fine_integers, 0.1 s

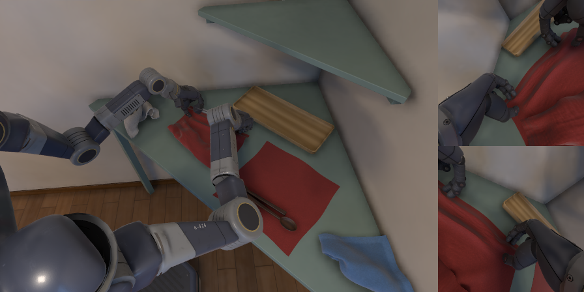R 635 -22 15, 0 0 -100, 98 20 1, 27, tips 15 24 124, 24 66 125, 6 66 125, -10 40 66, -21 39 59. L 615 173 15, 1 0 -100, -98 21 -1, 22, tips 15 -28 124, 24 -64 126, 7 -64 125, -10 -40 66, -22 -39 59. Base. Camera 158 -403 776, 42 42 -81, 66 -75 -5
63528,-2163,1488,19860,24326,98,2658,1480,2412,12412,2403,6582,12518,618,6559,12503,-983,3999,6574,-2096,3940,5932,61540,17260,1518,-19760,24405,-111,2158,1503,-2753,12450,2381,-6449,12570,661,-6373,12543,-960,-4008,6606,-2157,-3885,5909,0,0,0

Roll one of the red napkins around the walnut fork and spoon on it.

63493,-2159,1256,19856,24310,73,1931,1479,2771,12411,2402,6181,12519,618,6157,12503,-989,3989,6571,-2064,3945,5937,61430,17331,1112,-19795,24441,10,1256,1504,-3253,12449,2380,-5849,12569,661,-5872,12543,-966,-4018,6555,-2112,-3886,5841,8,-7,1
